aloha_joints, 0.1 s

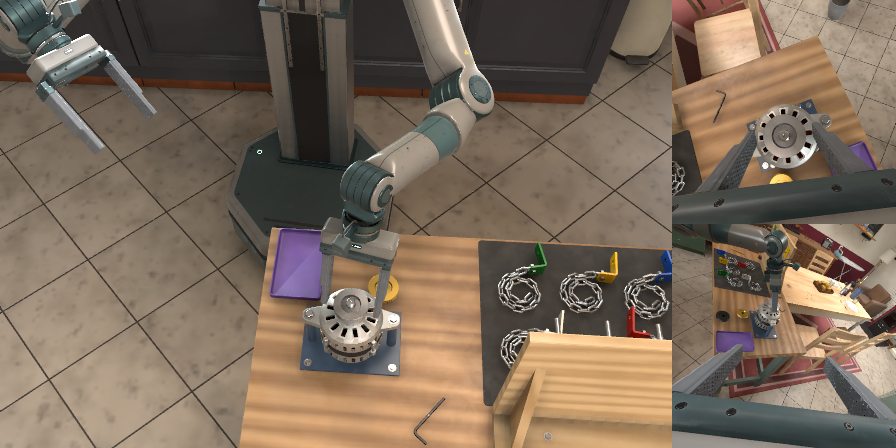R joints 53 39 -23 114 -100 81 -29, 654 -151 1262, 43 70 -56, 90 -28 34, 128. L joints 60 30 -45 76 -133 88 21, 808 280 1025, 37 -4 -93, -13 -99 0, 88. Torso joints 838. Camera 1385 386 2215, -53 -12 -84, -18 98 -3
[1.039, 0.515, -0.777, 1.329, -2.317, 1.544, 0.375, 0.69, 0.928, 0.675, -0.403, 1.988, -1.748, 1.418, -0.512, 1.00, 0.838]

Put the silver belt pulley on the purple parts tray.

[1.034, 0.516, -0.778, 1.328, -2.319, 1.537, 0.375, 0.69, 0.928, 0.675, -0.403, 1.988, -1.748, 1.418, -0.512, 1.00, 0.838]
